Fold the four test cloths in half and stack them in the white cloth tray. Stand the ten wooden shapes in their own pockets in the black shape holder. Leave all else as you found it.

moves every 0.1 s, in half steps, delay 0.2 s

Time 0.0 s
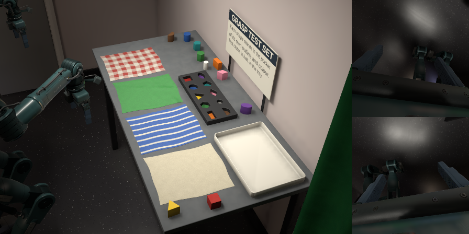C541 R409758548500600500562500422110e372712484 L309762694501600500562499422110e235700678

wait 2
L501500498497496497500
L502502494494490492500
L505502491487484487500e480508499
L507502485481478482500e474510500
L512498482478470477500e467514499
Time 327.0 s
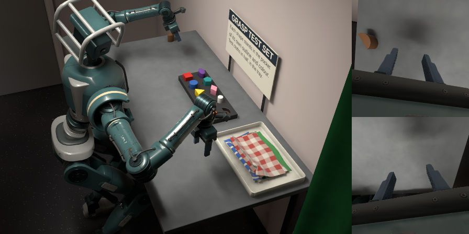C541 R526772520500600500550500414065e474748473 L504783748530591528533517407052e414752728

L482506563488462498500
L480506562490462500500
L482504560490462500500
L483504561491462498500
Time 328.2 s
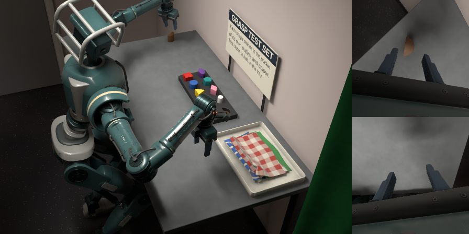C541 R526772520500600500550500414065e474748473 L494786780515596523584500446052e426750726

hold
L502510501
L503522503500500500495
L505534504
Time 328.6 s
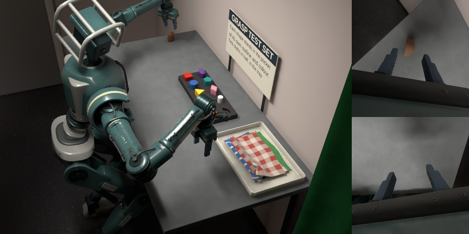C541 R526772520500600500550500414065e474748473 L495787780515596523584500446052e426751726

L505542504500500500493
L503544505
L503540505e503508500
L505534504
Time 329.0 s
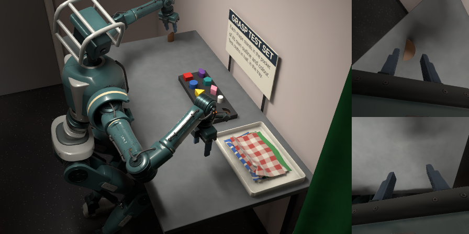C541 R526772520500600500550500414065e474748473 L495795781515596523584500446045e426754725

L502530504
L502528504
L500524503
L502514501
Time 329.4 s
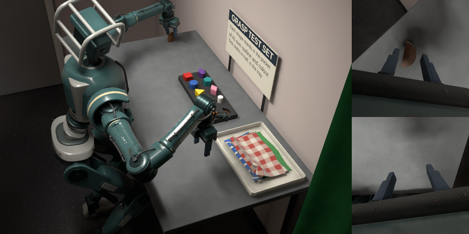C541 R526772520500600500550500414065e474748474 L496801782515596523584500446045e427755725

hold
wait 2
L500500500500500500460
L500500500500500500460
L500500500500500500460
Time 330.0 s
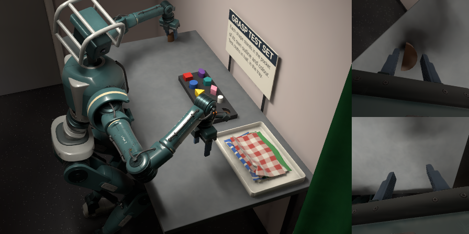C541 R526772520500600500550500414065e474748474 L496803782515596523584500446044e427756725

L500500500500500500466
hold
hold
hold
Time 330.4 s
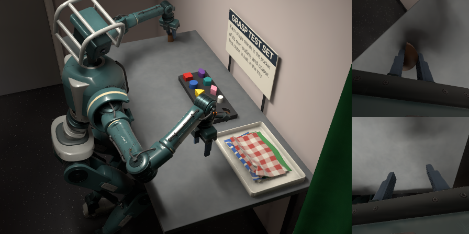C541 R526772520500600500550500414065e474748474 L496803782515596523584500446025e427756725

hold
L500490500
L498480499
L501470493500498500500
L503466484500496500500
L504472464500492500500
L503482446500488500500
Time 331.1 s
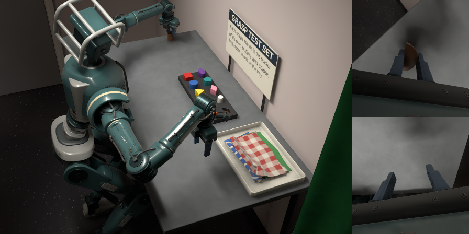C541 R526772520500600500550500414065e474748474 L496799781515596523585500447025e427754725

L504490436500486500500
L505492434499486502500
L504494439499488502500
L505494444500488500500
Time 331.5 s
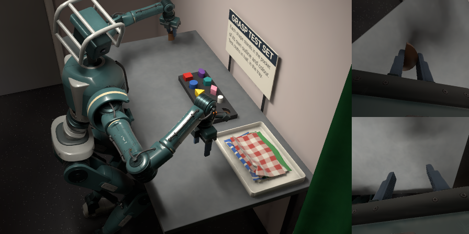C541 R526772520500600500550500414065e474748474 L497795772513596525588500453025e422755727

L502496460500490500500
L502498473e494496501
L500500487e499490502
Le497496500
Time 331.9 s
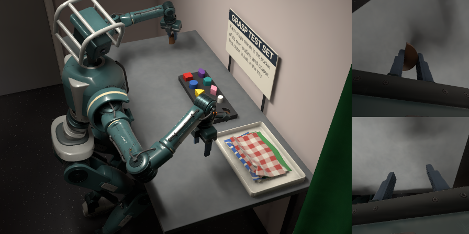C541 R526772520500600500550500414065e474748474 L498794760510596526592501461025e420755727

hold
hold
hold
B500498500
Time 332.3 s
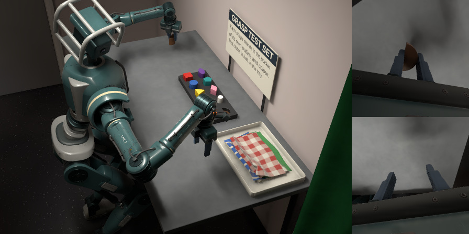C541 R526772520500600500550500414065e474748473 L498794759510596526592500461025e420754727

B500494500
B500488500
L501498498500498500500 B500483500
B500479500
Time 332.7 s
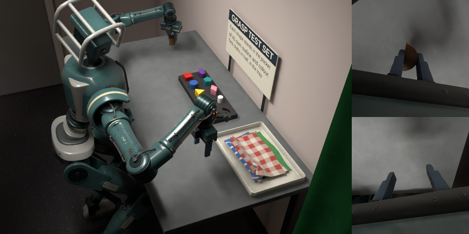C541 R527772518500600500550500414065e475748471 L498794757510596525592500461025e420754725

B499475500
B499471500
B500468500
B500466500
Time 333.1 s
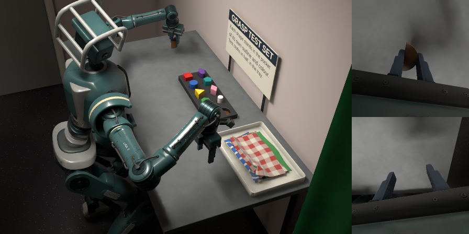C541 R530772509500600500550500414065e478748462 L502794747510596525592500462025e424754715

B500463500
B499462500
B499461500
B499461500
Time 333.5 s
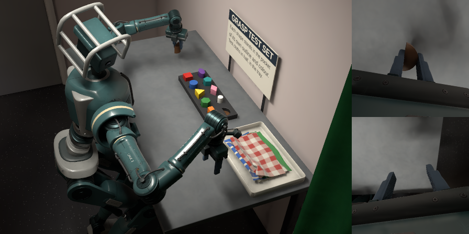C541 R535772494500600500550500414065e483748448 L507794733510596526592500462025e429754701

B500461501
B500463501
B500465500
B500466500
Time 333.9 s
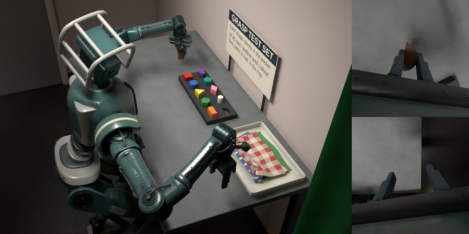C541 R540772479500600500550500414065e488748433 L512794718510596526593500462025e434754686

B500469500
B499473500
B499477500
B500481500
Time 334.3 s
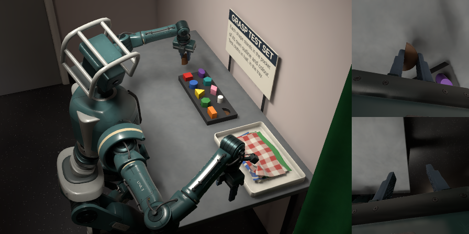C541 R545772467500600500550500414065e492748420 L516794706510596526593500462025e438754674

B500485500
B500490500
B500495500
hold
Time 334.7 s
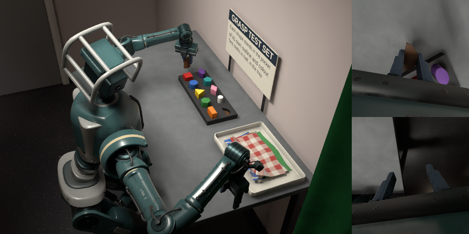C541 R547772461500600500550500414065e494748415 L518794700510596526593500462025e440754669

hold
hold
hold
L500488500
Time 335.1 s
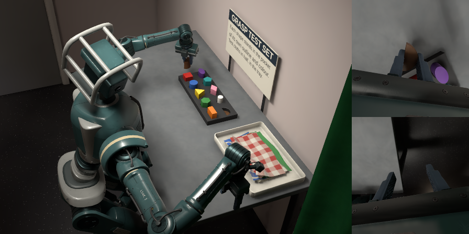C541 R547772461500600500550500414065e495748414 L518794699510596526593500462025e440754667

L501474498
L504456493500498500500
L510448482500496500500
L522460458500490500500
L533478434500484500500
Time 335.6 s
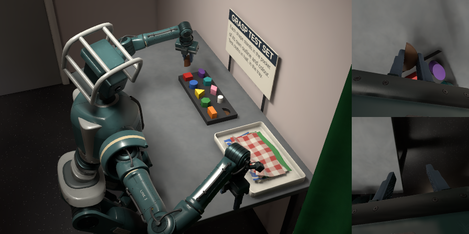C541 R547772461500600500550500414065e495748414 L518788698510596526593500463025e442752667

L541492419500482500500
L543498416500480500500
L542502415500480500500e548496483
L542502415500480500500
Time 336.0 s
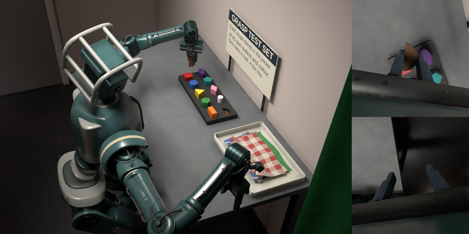C541 R547772461500600500550500414065e495748414 L525783685507596527596500473025e450752664

L540498417500480500500
L542500415497480500500
L543502413497480500500e558492467
Re498498499 L542500415500480500500e555480465
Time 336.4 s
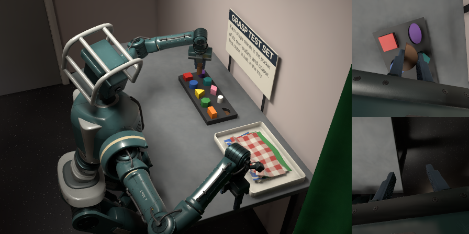C541 R547772461500600500550500414065e495748414 L533783669504596528599500486025e458752661

L542498415500480500500e553470461
L542500415500480500500e554470456
L543500416500480500500e553470451
L542500415500482500500e556482445
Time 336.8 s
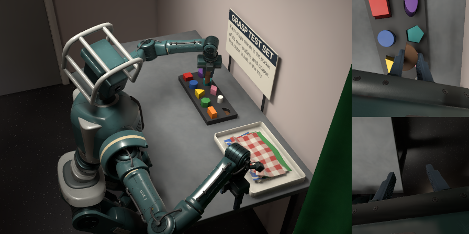C541 R547772460500600500550500414065e495748414 L543784649499596527600500503025e473747651

L542502415498482499500e557492441
L542502415498480499500
L542500415500480500500
L542502415500480500500
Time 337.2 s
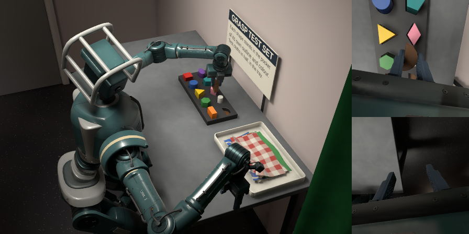C541 R547772461500600500550500414065e495747414 L551784632495596526599500517025e485744639

L537512424501482498500
L530524439501486498500
L518536463500492500500
L507540485
